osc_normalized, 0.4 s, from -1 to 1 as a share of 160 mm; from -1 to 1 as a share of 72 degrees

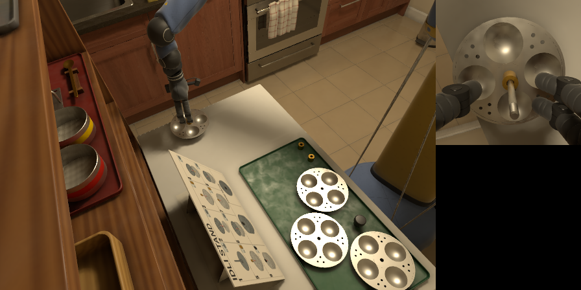R 672 -735 97, 0 3 -100, 57 82 3, 58, tips 0 -42 177, 15 39 178, -15 39 178. Camera 1028 28 912, -33 -52 -79, -76 64 -11

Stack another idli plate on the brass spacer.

[-0.058, 0.219, 0.371, -0.002, -0.006, 0.041, -0.75, 0.000, -0.175, -0.003, 0.000, 0.177, -0.003, 0.000, 0.178, -0.004]
